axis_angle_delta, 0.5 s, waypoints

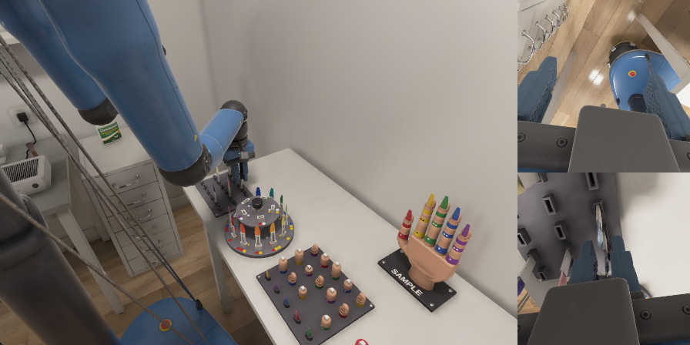R 442 23 62, 0 0 -100, 96 -27 0, 18. L 444 425 173, 0 0 -100, 9 -100 0, 94. Base. Camera -40 -596 634, 55 60 -58, 71 -70 -5

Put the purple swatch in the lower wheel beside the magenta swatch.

right position: -0.1 0.0 0.0; gripper: 0.0
left position: 0.0 0.0 0.0; rotation: 0.88 -0.47 0.07 0.1; gripper: 9.4
base: 0.0 0.0 0.0
